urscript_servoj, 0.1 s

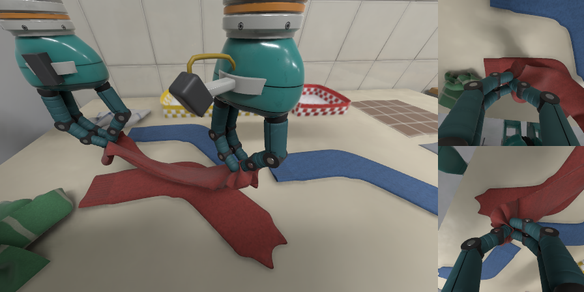R joints 81 37 -73 115 80 -90 48, 342 -34 895, -1 -1 -100, 70 72 -1, 0, tips 0 -7 143, 12 6 144, -12 6 145. L joints 78 64 -75 114 -95 80 -13, 407 199 893, 0 0 -100, 19 -98 0, 0, tips 0 5 142, 12 -5 144, -12 -5 144. Torso joints 483. Base. Head 0 40. Camera 193 0 1049, 77 0 -64, 0 -100 0
servoj([1.4117, 0.6528, -1.2686, 2.0103, 1.3923, -1.5730, 0.8318]) # right
rq_move(255) # right
set_thumb([0.000, -0.007, 0.143]) # right
set_index([0.012, 0.006, 0.144]) # right
set_middle([-0.012, 0.006, 0.145]) # right
servoj([1.3648, 1.1192, -1.3159, 1.9879, -1.6571, 1.3915, -0.2202]) # left
rq_move(255) # left
set_thumb([0.000, 0.005, 0.142]) # left
set_index([0.012, -0.005, 0.144]) # left
set_middle([-0.012, -0.005, 0.144]) # left
set_torso([0.483])
set_base([0.000, 0.000, 0.0000])
set_head([-0.0016, 0.6968])

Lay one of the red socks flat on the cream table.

servoj([1.3786, 0.6466, -1.2940, 2.0053, 1.3392, -1.5439, 0.8282]) # right
set_thumb([0.000, 0.014, 0.130]) # right
set_index([0.012, -0.010, 0.136]) # right
set_middle([-0.012, -0.010, 0.136]) # right
servoj([1.3322, 1.1049, -1.3320, 1.9745, -1.6968, 1.3635, -0.2220]) # left
set_thumb([0.000, -0.015, 0.130]) # left
set_index([0.012, 0.011, 0.136]) # left
set_middle([-0.012, 0.011, 0.136]) # left
set_base([0.000, 0.000, -0.0001])
set_head([-0.0030, 0.6971])
